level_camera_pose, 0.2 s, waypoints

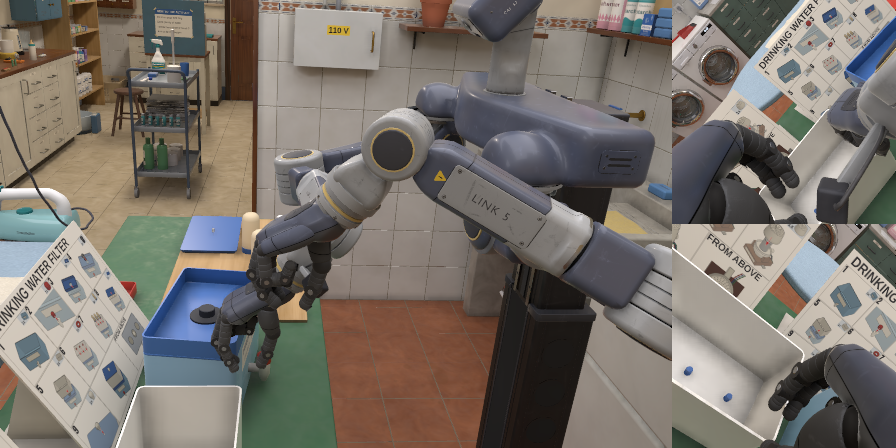R -100 520 749, 0 100 0, -99 0 -11, 24, tips 15 27 125, 24 66 126, 6 66 126, -10 40 66, -22 39 59. L -34 353 643, 0 100 0, 97 0 -25, 20, tips 15 -29 124, 24 -65 125, 7 -64 125, -10 -40 66, -21 -39 59. Base. Camera 740, 2 37 93, 100 -6 0
R475630437500600500401500489024t500500500i500500500m500500500r500500500l500500500 L492588411500600500597500475020t500500500i500500500m500500500r500500500l500500500 B500500500

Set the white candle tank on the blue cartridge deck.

R473634437500600500401500489024 L492588410500600500597500475021r500500499
